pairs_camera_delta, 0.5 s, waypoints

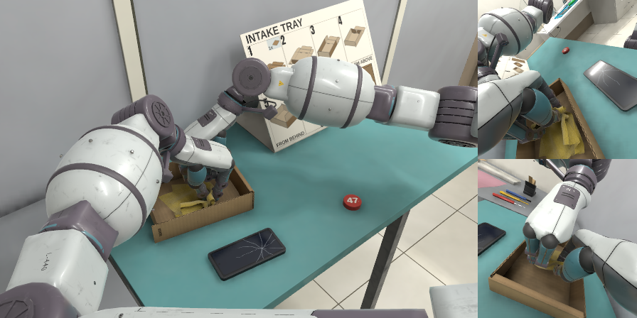R -83 42 989, -6 84 54, -91 18 -37, 0, tips 22 60 150, 23 81 153, 9 56 79. L -60 75 943, -3 71 71, -90 28 -32, 0, tips 17 -48 153, 28 -64 155, 9 -56 79. Base. Camera 710, -1 -76 -65

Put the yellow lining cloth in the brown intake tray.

R: position x=+5 y=+2 z=+5 rotation rx=-0.1 ry=+0.1 rz=-0.1 thumb thumb_x=+1 thumb_y=+9 thumb_z=-4 index index_x=+1 index_y=-9 index_z=-2 middle middle_x=+0 middle_y=+0 middle_z=+0 | L: position x=+5 y=+2 z=+4 rotation rx=+0.2 ry=+0.3 rz=-0.3 thumb thumb_x=+6 thumb_y=-19 thumb_z=-6 index index_x=+0 index_y=+19 index_z=-8 middle middle_x=+0 middle_y=+0 middle_z=+0 | base forward=+0 left=+0 turn_left=+0.0
